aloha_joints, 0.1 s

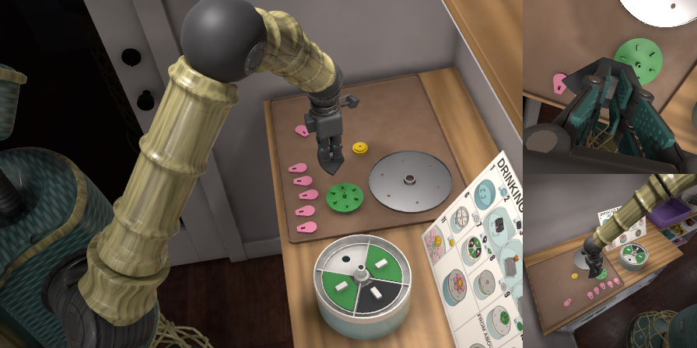R joints 144 6 19 109 -24 -40 60, 699 -101 142, 1 1 -100, -48 -88 -2, 11. Torso joints 628. Base. Camera 90 -832 1142, 33 59 -74, 76 -63 -16
[2.521, 0.110, 0.328, 1.906, -0.421, -0.693, 1.039, 0.10, 0.628, 0.000, 0.000, 0.000]

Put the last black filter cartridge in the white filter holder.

[2.587, 0.103, 0.229, 2.002, -0.339, -0.632, 1.228, 0.00, 0.628, 0.000, 0.000, 0.000]
